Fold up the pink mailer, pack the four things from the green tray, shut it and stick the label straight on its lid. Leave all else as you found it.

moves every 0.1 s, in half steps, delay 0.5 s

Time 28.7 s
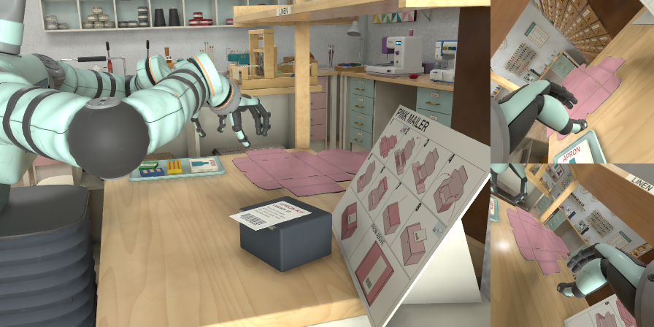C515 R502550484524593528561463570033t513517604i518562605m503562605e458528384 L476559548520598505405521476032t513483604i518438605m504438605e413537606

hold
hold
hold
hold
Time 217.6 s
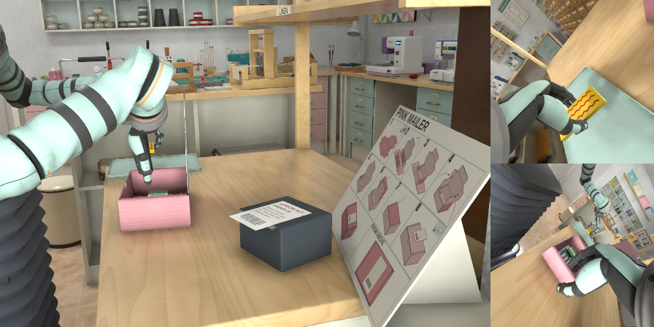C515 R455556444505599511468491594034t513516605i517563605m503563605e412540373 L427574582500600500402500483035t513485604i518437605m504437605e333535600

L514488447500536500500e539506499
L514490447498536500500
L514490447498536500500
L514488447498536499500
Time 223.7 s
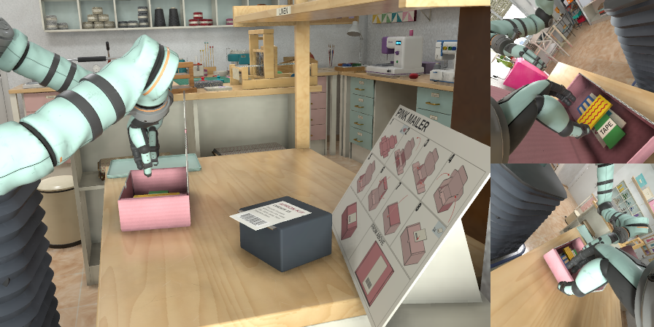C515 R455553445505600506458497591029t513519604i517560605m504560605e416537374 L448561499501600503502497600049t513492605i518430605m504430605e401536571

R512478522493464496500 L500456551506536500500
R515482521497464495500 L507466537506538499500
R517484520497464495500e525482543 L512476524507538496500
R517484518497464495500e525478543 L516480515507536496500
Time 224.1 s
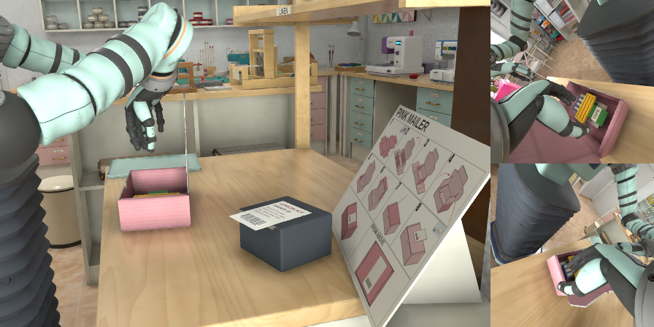C515 R455544450507600494437509577029t513519604i517560605m504560605e428524380 L447550513504600506530493595049t513492605i518430605m504430605e403524578

R517484518496464493500e523464535 L519484510505536497500
R517484520498464492500e523452534 L518484508505536495500
R517486518499466494500e518458533 L519484510505536495500
R516492515499466494500e514466533 L517484510505536495500
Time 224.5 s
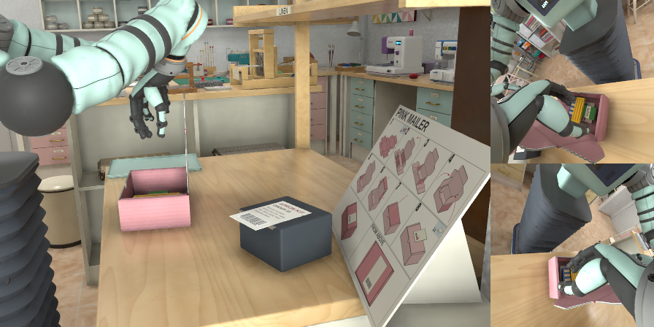C515 R458540454512599492419514556029t513519604i517560605m504560605e435516388 L448542523507599509555489583049t513492605i518430605m504430605e405514581

R516500513498464492500e512470530 L518486508505536495500e518462481
R515506511499464494500e509478527 L517492504505536495500e516458482
R516512508500464494500e508486525 L517500502503534495500e516468480
R516512506500464494500e506486523 L518506498502536493500e513482478
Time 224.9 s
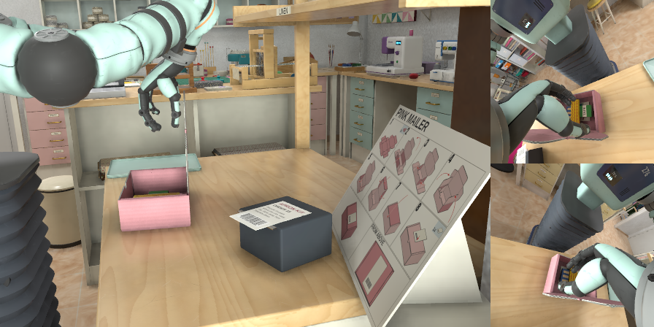C515 R463538459518598494407519531029t513519604i517560605m504560605e441509396 L452539526513599510576483563049t513492605i518430605m504430605e410508577

R510508506499472494500e505488519 L517510496502536493500e513490476
R503500503 L515512494500536494500e513494476
L510508498501526496500e510498481
L503500497501512498500
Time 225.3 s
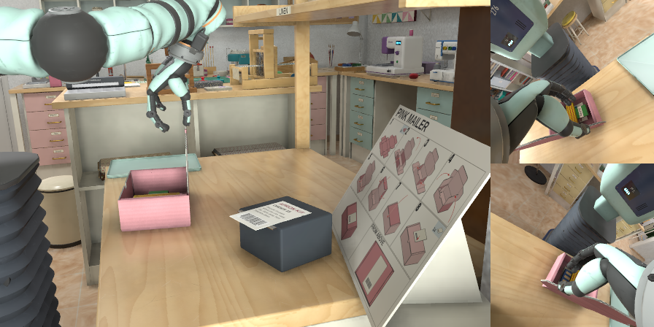C515 R467539462523597499403523504029t513519604i517560605m504560605e443502403 L457537527519598509589479540049t513492605i518430605m504430605e413500573

hold
L498498500
hold
R498506500t500502500i500499500m500499500 L498504500t500494500i500506500m500506500
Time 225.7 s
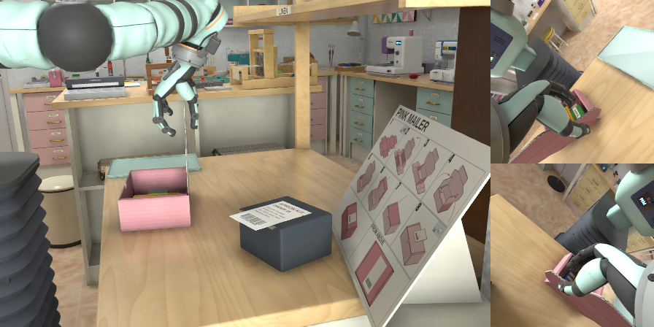C515 R469541463526597503404526489029t513519604i517560605m504560605e444499406 L462540526524597503596475514049t513492605i518430605m504430605e416497569

R500518500t500506499i500496500m500498500 L498518500t500489500i500511500m500511500
R500526500500498502500t500502500i500499500m500499500 L499526502t500496500i500502500m500501500
R500528502t500499500 L497528503t500491499i500505499m500502499
R500528502 L496528501t500498500i500504500m500504500
R499528502 L498530500499498502500t500496500i500504500m500505500
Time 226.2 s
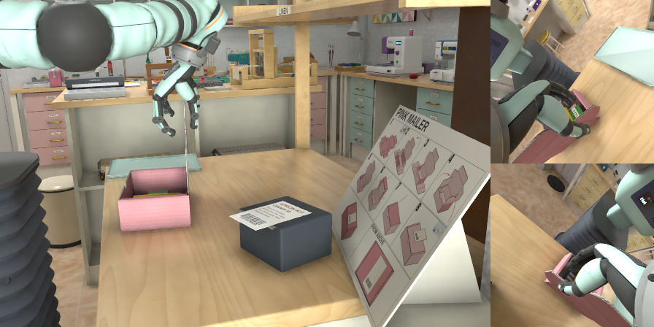C515 R469541463526597503404526489029t513519604i517560605m504560605e444499406 L462541526525597503596475511049t513492605i518430605m504430605e417497568

R498522500500500500500 L498522500i500502500m500504500
Lt500495499i500502499m500501499
Lt500499500i500501500m500501500
Lt500496499i500502500m500501500
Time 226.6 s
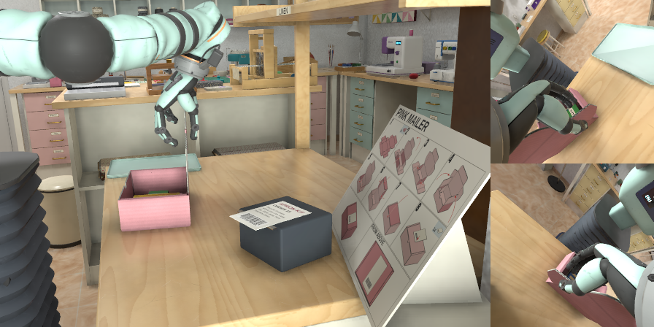C515 R470546463525597503404525488024t513522604i517558605m504559605e444503407 L462546527525597503596475511036t513484604i518437605m504435605e416501568

Lt501491498i500505499m500503499
R498498500 Lt500501500i500499500m500501500
Rt500502500i500498500m500497500 Lt500501501i500500501m500502501
Rt500504500i500496500m500495500 Lt499500501i500501501m500503501
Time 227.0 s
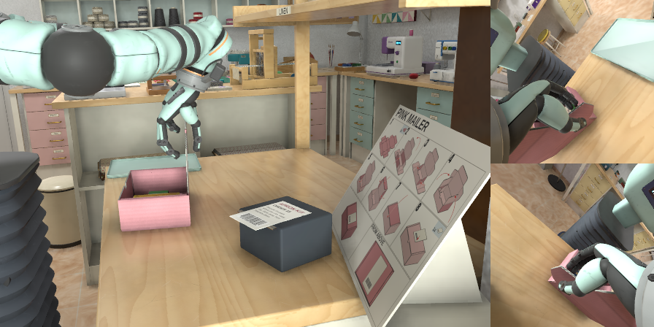C515 R470551464524597503404524488026t513520604i517559605m504559605e443507407 L462551527524597503596476512026t513480604i518441605m504441605e416505567

Rt500504500i500496500m500495500 Lm500504501
Rt500504500i500495500m500495500 Lt500496500i500505500m500505500
Rt500504500i500496500m500495500 Lt500496500i500505500m500506500
Ri500495500m500495500 Li500505500m500506499
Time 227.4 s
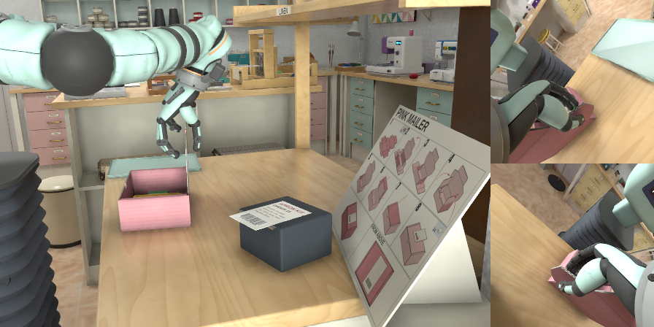C515 R470551464524597503404525488026t513520604i517559605m504559605e443507407 L462551527524597503596476512018t513474603i518445604m504442604e416505567

Rt500504500i500495500m500495500 Lt500497500i500505500m500506500
Rt500504500i500495500m500495500 Lt500497500i500505500m500505500
Rt500504500i500495500m500495500 Lt500497500i500505500m500505500
Rt499504500i500495500m500494500 Lt500496500i500505500m500505500
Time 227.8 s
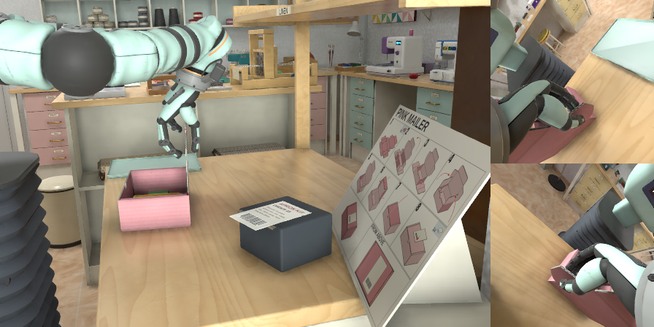C515 R470552464524597503404525488018t513524604i517555605m504554605e443507407 L462551527524597503596476512016t513474604i518446605m504446606e416505567

Rt499504500i500495500 Li500505500m500501500
Rt500501500i500497500m500499499 Lt500494498i499504498m500502498
Rt501513495i500492496m500496497 L498498500t502481492i499511494m500506496
Rt503525488i499485492m500491495 Lt504471484i498518489m500511494
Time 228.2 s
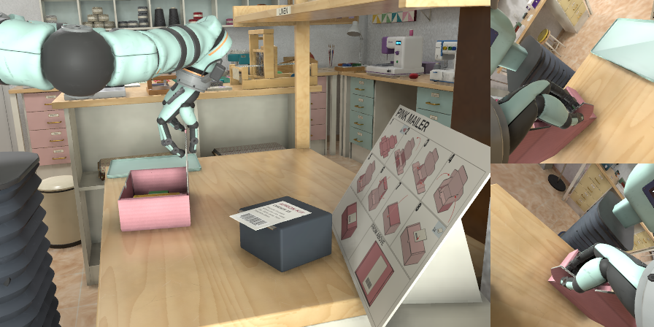C515 R470552464524597503404525488007t513528604i517549605m504547606e443507407 L462551527524597503596476512006t513471604i518452605m504453606e416505567

R498496500500502500500t505532481i498481488m500488493 L498496499500498500500t504469483i498520489m500511494
R494496500500516502500t504530483 L493496498500486502500t504470483m501511494
R490496500500530506500t504530483i498480489m500488493 L491496496499472504500
R490496500500534506500i498481490 L491496496500464506500
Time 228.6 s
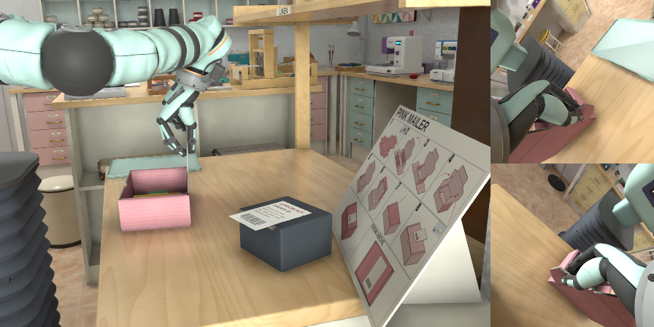C515 R470551464524597503404525488002t513530605i517544606m504544606e443507407 L462551527524597503596476512001t513469605i518456606m504455606e416505567

R490496502501536506500 L489498497500462506500
R488496503501536506500 L489498497497464505500
R488496503501536504500 L488496495497464503500
R488496503501536504500 L488496493497464503500
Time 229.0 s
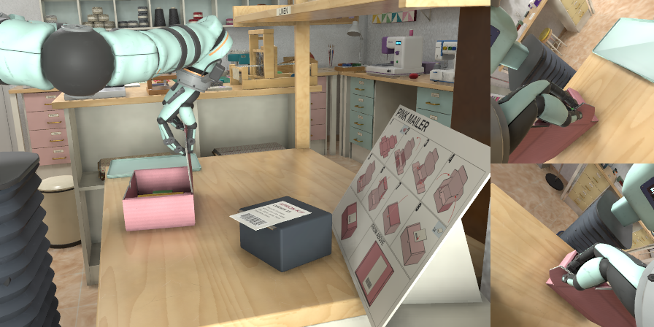C515 R470551464524597502403524493000t514533604i518542604m507543605e443507407 L462551527523597504596477517000t513467604i518457605m502457605e416504568

R489496505503536503500 L490498492497464503500
R487496507503536503500t506531482 L492498492497464503500t505469482i498517490m497513493
R489496507503536503500 L491496490497464503500
R491496506503536505500 L491496490495464503500
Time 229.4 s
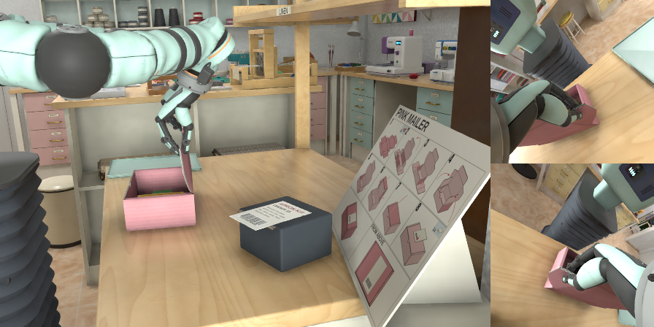C515 R468551464518598496404519519000t512533604i517542605m504544605e443507404 L460551526517598509588481543000t513467604i518458604m507456605e415504570

R489496507505536505500 L492496492495466503500
R490496509505536503500 L492498492495466503500
R492496508503536503500 L494498491495464503500t506469482m501512493
R492496508505536503500 L494496491495464503500
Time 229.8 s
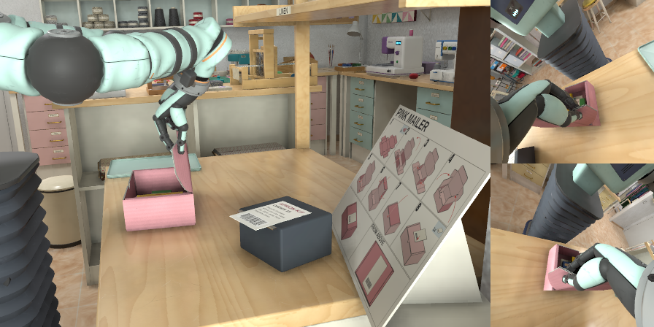C515 R466551464514599492412516545000t513533604i517542605m504544605e442509400 L458551525512599511573484566000t513467604i518459604m507456605e412506574

R494496508505536503500 L496498491494464501500
R494498508505536503500 L496496491496464501500m503511494
R494498508507534502500 L496496491496464501500
R493496506507534502500e487516483 L496498491494464500500
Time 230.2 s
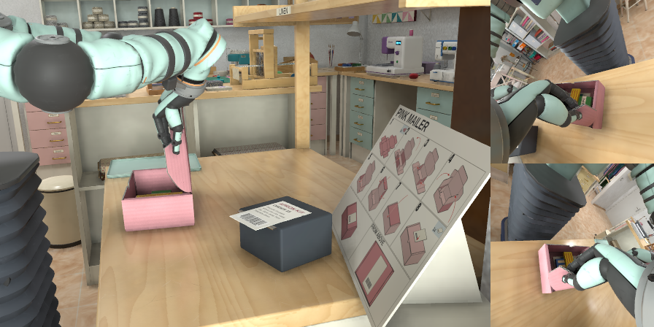C515 R464551466509599492428512568000t513533604i517542605m504543605e440510395 L457551523506599510553489584000t512467604i518458604m504456605e409507578

R493498506506536500500 L496498491494464500500
R494498508506536500500 L494498493494464500500
R494498508506536500500 L494498491493466498500
R492498508507536496500 L494500491492466494500
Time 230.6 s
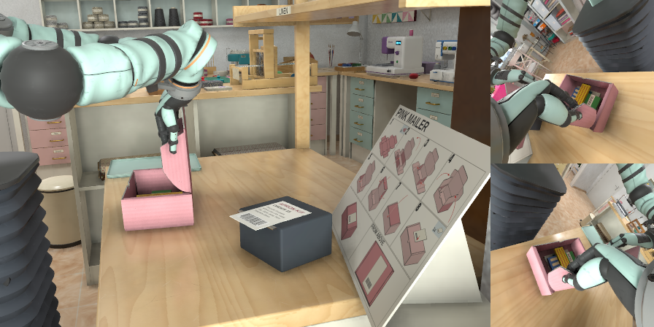C515 R463551467504600493450508586000t513533604i517542605m504543605e438512390 L456551521502600507528492596000t512467604i518458604m501457605e406509582

R489500507508534492500 L492500492492466492500
R484502504510532489500 L485502491493468489500
R480504503511528485500 L482504492494472483500
R473508500513516478500 L474508494491482473500
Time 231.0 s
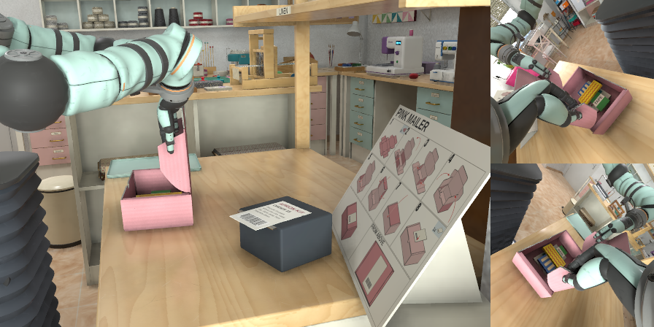C515 R462551469501600497475503597000t512533604i517542605m504544605e435514385 L455551519500600503500497600000t512467604i518458604m502457605e401510587

R468512498516506471500 L470512495492494467500
R466516496515498468500 L466518496494502467500
R468520494512494466500 L467520498498506466500
R470524495510492465500 L469524499499508463500t505471483m503512493
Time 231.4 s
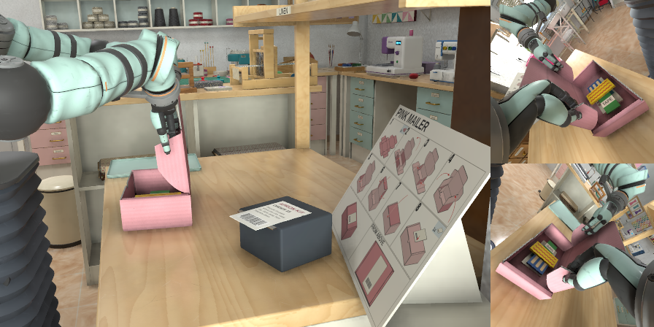C515 R460552471506600502501497600000t512533604i517542605m504544605e431516380 L454552517506600499475503597000t512467604i518458604m502456605e395511592

R472526495506492466500t507530483m501486492 L471526499502508465500
R472528495502492465500 L471528499506510466500
R474530494500490465500 L473530500508510467500
R478532493498490466500 L477534499510508467500
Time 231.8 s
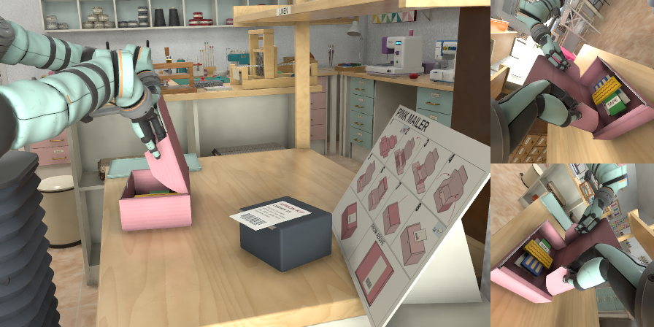C515 R454555471527596513506485599000t512534603i517542605m504544605e423523372 L449555516529596494470515594000t512466603i518457605m502456605e385517597

R480534495497492464500 L479534499510508465500
R481536497497494464500 L482536500510506465500
R484532496499496469500 L485532499509504471500
R498506499499498494500 L498506500503502495500i498519489m503513492
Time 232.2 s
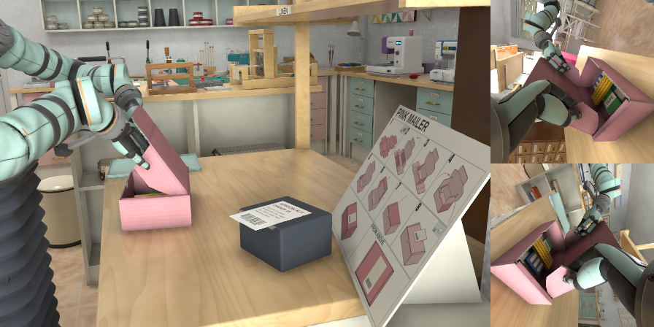C515 R449560470550584520495480598000t512534603i517543605m503544606e412533368 L443560516553584493481520596000t512466603i518457605m501456605e373526600

R511478501499502521500 L511478501497498521500
R517466502498504533500 L516466500494496534500
R517466502498504533500 L516466500494498532500
R509478502499502521500 L508478500497498519500
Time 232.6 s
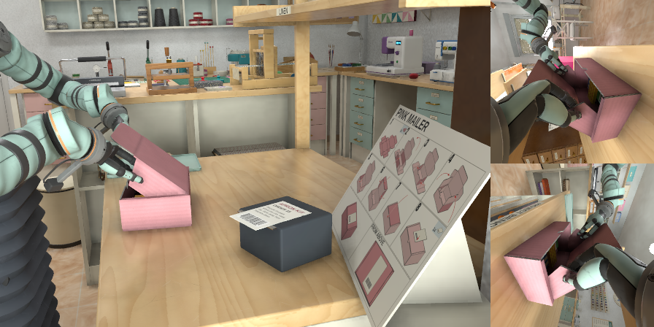C515 R445567469570568523484484597000t512534603i517543605m502544605e401542366 L439567516573568495492517598000t512466603i518457605m501456605e361536598

L500490500
R498496499500500502500 L496496499499500502500
hold
hold
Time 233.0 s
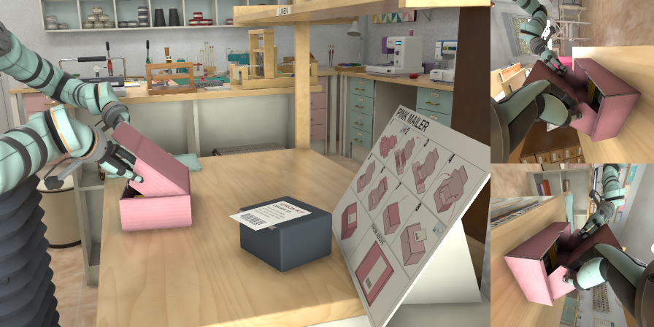C515 R446565469564574522486484598000t512534603i517543605m502544605e405538366 L440565516567574495490517598000t512466603i518457605m504456605e366532599

L500498500
hold
hold
R500498502
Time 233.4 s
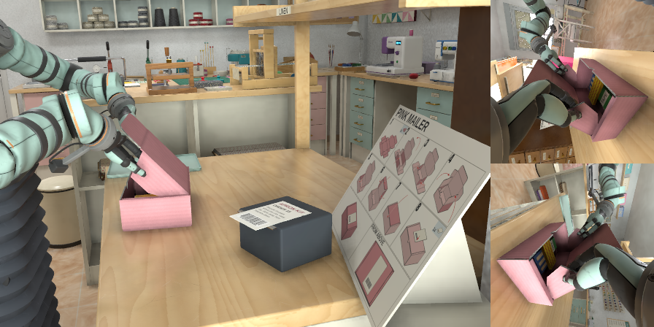C515 R447563469557580521488483598000t512534603i517543605m502544605e410534366 L441562516560580494487517598000t512466603i518457605m504456605e370527600

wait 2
Rt505523489i499485492m502489494
R500498500t502508497i500495498m501496498
Rt500499500i500501500m501500500
R500498500500498500500t500499500i500501500m501501500
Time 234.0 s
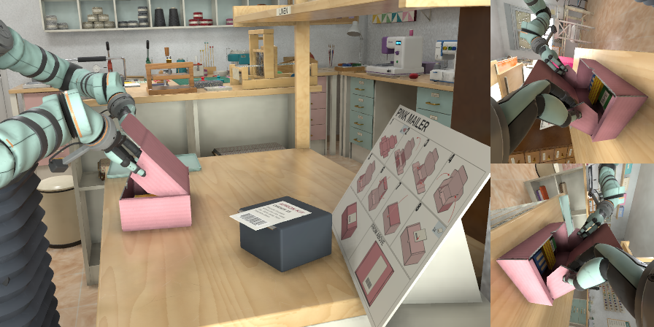C515 R447563469557580521488483598000t512534603i517543605m503544605e410534367 L441562516560580494488517598000t512466603i518457605m504456605e370527600

R500498500t500499500i500502500m500502500
Rt501499500i500503500m500503500
R500496500t501496500i500507500m500507500
R498494500498498500500t501489500i500512500m500512500
R485480498496496501500t501482499i500516500m500513499
R473468490495494505500t500480500i500518501m501514500
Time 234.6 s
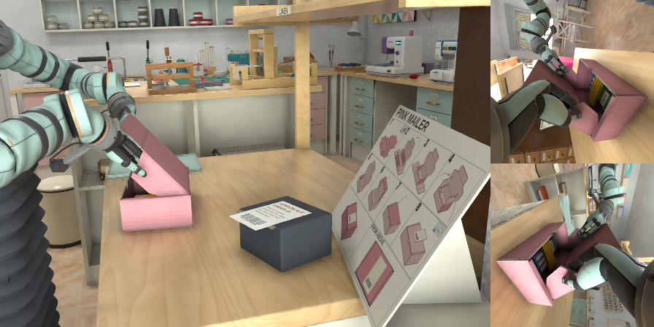C515 R448563469556580521487483598001t512531604i517544605m503545606e410533367 L441562516560580494488517598000t512466603i518457605m504456605e370527600

R478468468495494512500t500481500i500519500m501516500
R487474448494496518500t500483500i500518500m501519500
R499480438496502524500t500486501i500518500m500521500e486420458
R510486440497508530500t500490500e486428467
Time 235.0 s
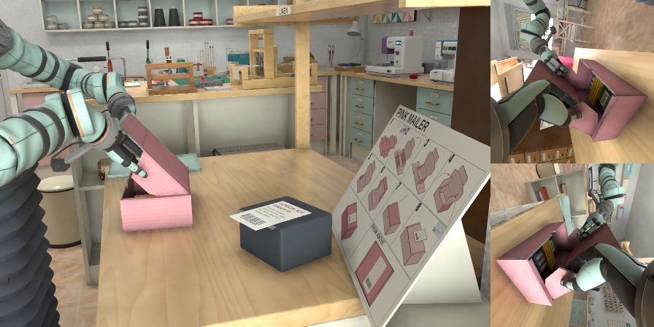C515 R448562469556580521486484598012t513526604i517550605m502552606e411533366 L441562516560580494487517598000t512466603i518457605m504456605e370527600

R517486461495516530500
R519484485495522528500
R520484497494524526500
R519484501494524524500
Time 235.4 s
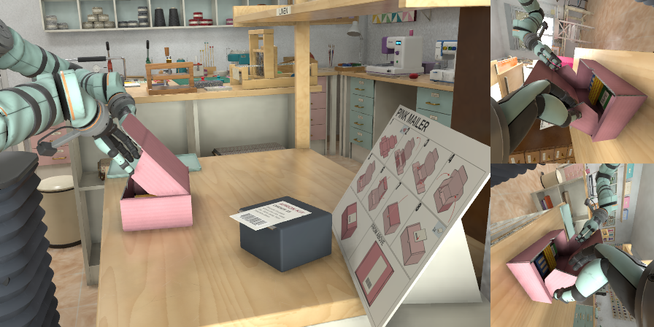C515 R443556462549585520484487598056t513503604i518573606m503571606e411520360 L441562516560580493488517598000t512466603i518457605m504456605e370527600

R519484501494526524500
R518486500494526526500
R518484500494524526500
R519484501494524526500
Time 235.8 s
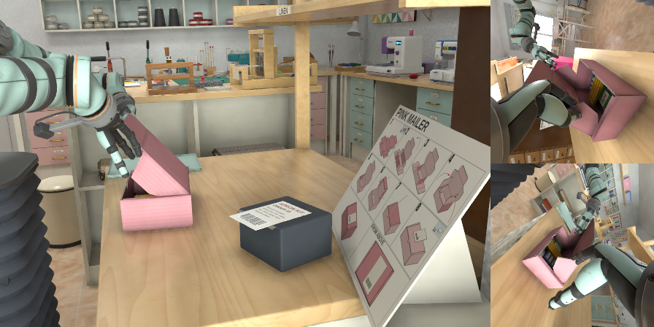C515 R446554453531594513498487599079t513493604i518585606m503586605e411509357 L441562516560580494487517598000t512466603i518457605m504456605e371527601

R519486501494524524500
R518486500494526524500
R518486500494526526500
R520484499494524526500
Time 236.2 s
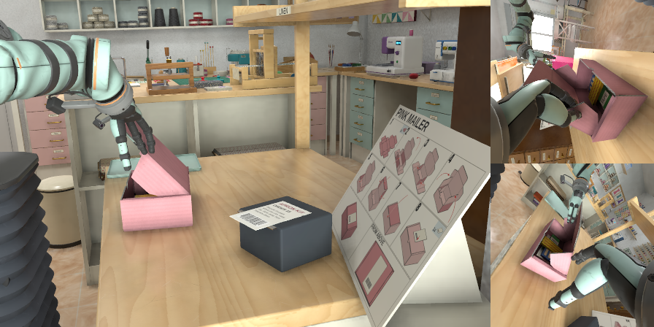C515 R450551453513599503519494598079t513493604i518585606m503586605e417506360 L441562516560580494488517598000t512466603i518457605m504456605e371527601

R518486500494524524500
R518486500494524524500
R518488500494526526500
R518492506494526526500
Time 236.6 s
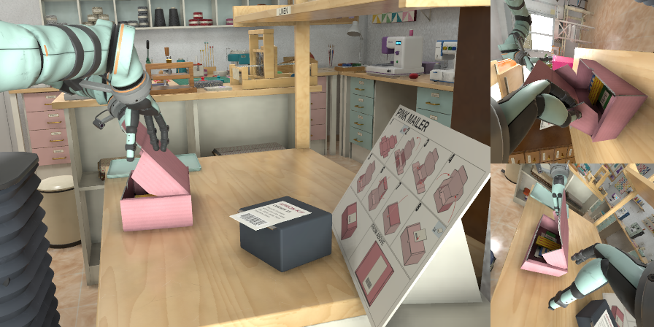C515 R454549453493600498538505592079t513493604i518585606m503586605e422503365 L441562516560580494487517598000t512466603i518457605m504456605e371527601

R517500520494524524500
R517508535494524524500
R515514546494524524500
R514516550494524524500 Lt506472484m501514491
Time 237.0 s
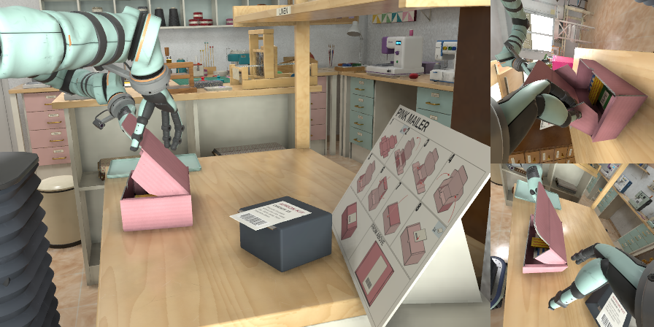C515 R458546453472596497552518583079t513493604i518585606m503586605e426500369 L441562516560580494487517598000t512466603i518457605m504456605e371527601

R514518550496526524500
R514518550496526524500
R514518550494526524500
R515520552494526524500
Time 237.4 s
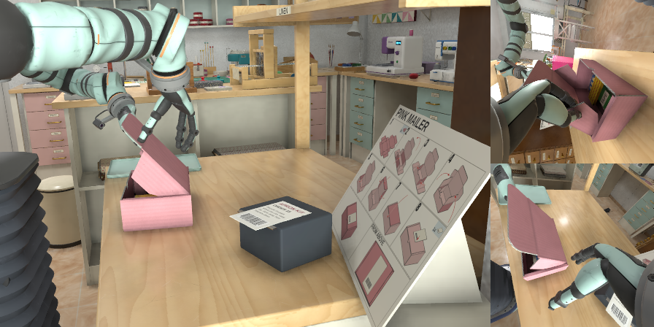C515 R462546458453588499562534571079t513493604i518585606m503586605e432499377 L441562516560580494487517598000t512466603i518457605m504456605e370527601

R511522553496524524500
R507526554496524524500
R503532555494526524500
R499538556494526524500
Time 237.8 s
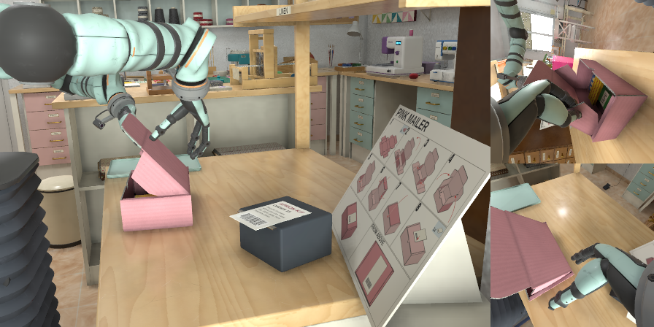C515 R465550469436577506566550556079t513493604i518585606m503586605e439501390 L441562516560580494488517598000t513466603i518457605m503456605e371527601

R497542556496526524500
R497538552495524522500
R498522532497514513500
R498506509
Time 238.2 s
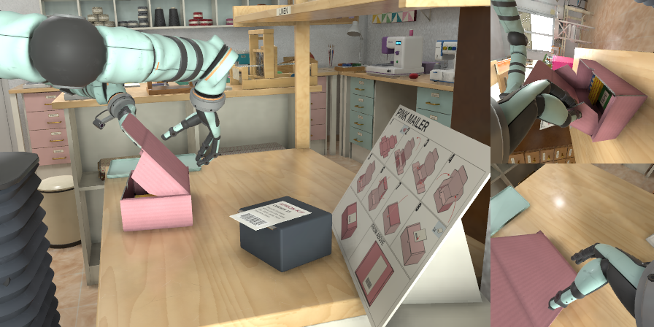C515 R468555482424563516563566541079t513493604i518585606m503586605e443504404 L441562516560580494488517598000t513466603i518457605m503456605e371527601

hold
hold
hold
hold
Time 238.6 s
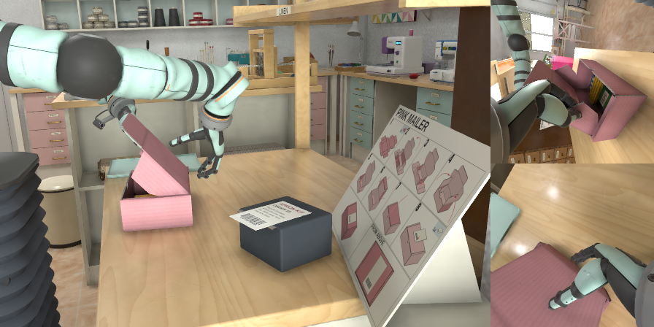C515 R467564495417549528555579526079t513493604i518585606m503586605e444510419 L441562516560580494488517598000t513466603i518457605m503456605e371527601

R491504498500500502500 Lt503485494i499510496m501508496
R485510498 Lt500501500i500501500m500501500
R483512498499500504500 L500498500i500499500m500499500
R483512498499498504500 L502498500502500500500t500501500i500498500m500499500
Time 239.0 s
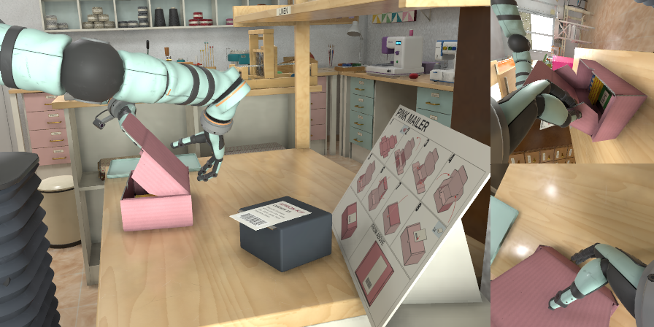C515 R467565496417548530555580525079t513493604i518585606m503586605e444511420 L441562516560580494488517598000t513466603i518457605m503456605e371527601

R489506499 Lt501501499m500498499
L500496498t501502500i500497500m500498500
Lt501509500i500491500m500490499
L496494499500502500500t500515501i500486500m500486500
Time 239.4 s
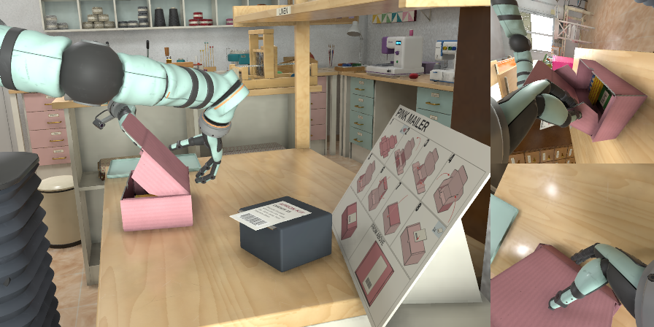C515 R466566496417547530554580525079t513493604i518585606m503586605e443512420 L441562516560580493488517598000t512467603i518456605m503455605e370527601

L483480498503504503500t500512501m501489500
L471466501504506507500t500506500i500492500
L470468522503506512500t500501500
L476474543500506518500e480428528
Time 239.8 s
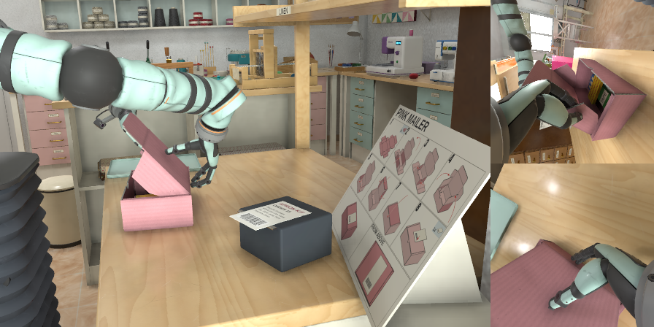C515 R464568496416545529552582525079t513493604i518585606m503586605e443513420 L442562517560580494488517598003t512469603i518454605m502453605e371527601

L481482558496504524500
L490488560487504524500
L499488539478504520500
L504488516471506515500
